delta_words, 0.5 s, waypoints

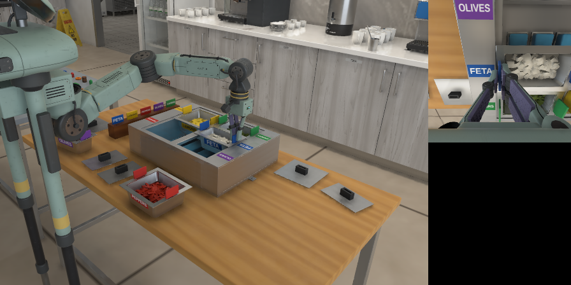R 95 599 1271, -1 100 2, -74 -2 68, 5. Base. Camera 750, 1 44 90, 100 -2 0

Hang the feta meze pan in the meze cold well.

R left 1 down 9 tipaway 0 close 5 B500500500
